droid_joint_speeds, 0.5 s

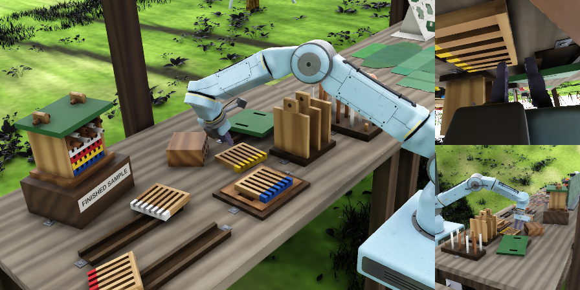R joints -12 55 15 63 -64 94 -80, 673 129 53, -4 -43 -90, 100 -8 -1, 22. Torso joints 471. Base. Camera -295 1087 771, 64 -60 -47, -71 -70 -8

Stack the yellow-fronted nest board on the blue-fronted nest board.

[-0.01, 0.03, -0.01, -0.01, 0.00, -0.01, 0.02, 0.69, 0.000, 0.000, 0.000, 0.000]
